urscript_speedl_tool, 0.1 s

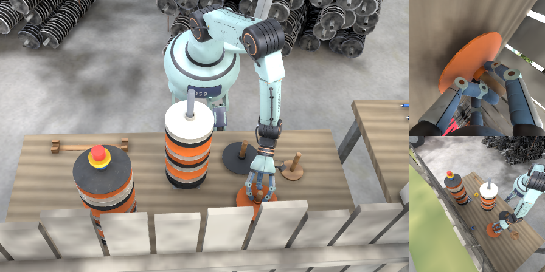R 279 1297 698, -14 61 -78, -10 -79 -60, 34, tips 0 28 102, 24 11 150, -19 8 149. Base. Camera 1335, 6 80 59, 100 -7 0

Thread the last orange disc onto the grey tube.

speedl(in_tool([-0.002, 0.139, -0.113, 0.00, 0.00, 0.00]), a=5)
rq_move(221)
set_thumb([0.000, 0.000, 0.000])
set_index([0.000, 0.000, 0.000])
set_middle([0.000, 0.000, 0.000])
set_base([0.000, 0.000, 0.00])
